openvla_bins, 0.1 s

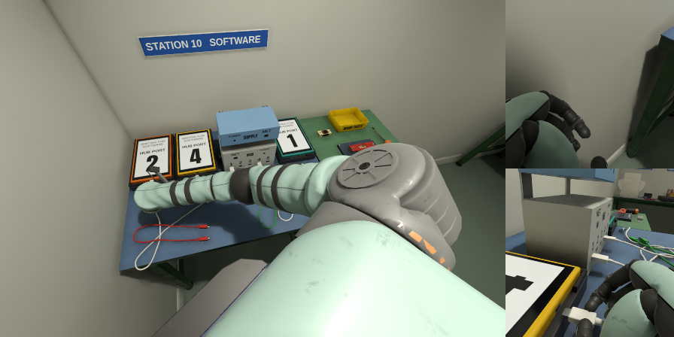R -199 39 749, -7 -8 99, 99 -16 5, 3, tips 13 28 90, 15 49 92, 6 38 52. L -256 448 468, 26 5 96, 96 -14 -25, 14, tips 14 -21 90, 14 -58 91, 5 -37 62. Base. Head -44 51. Camera 658, 3 -60 -80

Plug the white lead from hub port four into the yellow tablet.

128 128 128 128 128 128 0 128 126 130 127 130 130 128 128 128 128 128 128 128 128 128 44 128 128 128 128 128 128 128 128 128 128 128 128 128 128
